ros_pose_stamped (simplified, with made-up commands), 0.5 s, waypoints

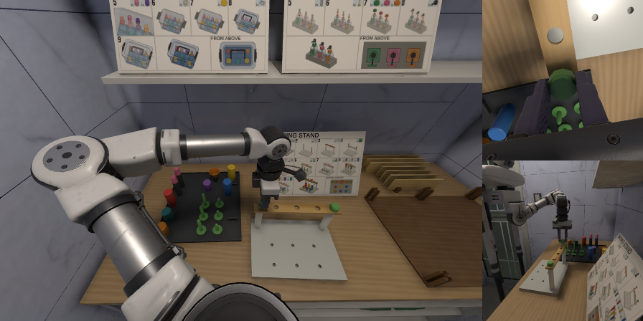R 582 -80 193, 0 0 -100, -100 0 0, 28. Base. Camera 255 -1 638, 76 -1 -65, -1 -100 0
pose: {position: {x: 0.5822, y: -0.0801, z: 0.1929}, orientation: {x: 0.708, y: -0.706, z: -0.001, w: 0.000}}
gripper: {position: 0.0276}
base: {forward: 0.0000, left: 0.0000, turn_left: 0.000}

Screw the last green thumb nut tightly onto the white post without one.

pose: {position: {x: 0.5823, y: -0.0691, z: 0.1865}, orientation: {x: 0.708, y: -0.707, z: -0.001, w: 0.000}}
gripper: {position: 0.0187}
base: {forward: -0.0001, left: 0.0001, turn_left: 0.000}
